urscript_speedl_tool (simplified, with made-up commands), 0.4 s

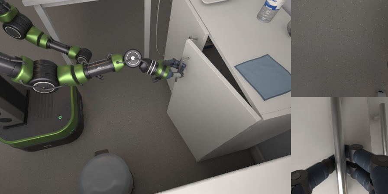R 171 622 500, 84 38 39, -42 0 91, 0, tips 0 0 142, 12 2 145, -12 2 145. L -365 1000 691, 22 97 5, -95 22 -23, 126, tips 0 75 145, 12 -74 147, -12 -74 147. Camera 1304, 1 87 49, 100 -1 0

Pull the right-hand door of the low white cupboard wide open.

right: speedl(in_tool([0.081, -0.069, -0.199, -0.08, 0.02, -0.02]), a=5)
right: rq_move(255)
right: set_thumb([0.000, 0.000, 0.000])
right: set_index([0.000, 0.000, 0.000])
right: set_middle([0.000, 0.000, 0.000])
left: speedl(in_tool([0.000, 0.000, 0.000, 0.00, 0.00, 0.00]), a=5)
left: rq_move(0)
left: set_thumb([0.000, 0.000, 0.000])
left: set_index([0.000, 0.000, 0.000])
left: set_middle([0.000, 0.000, 0.000])
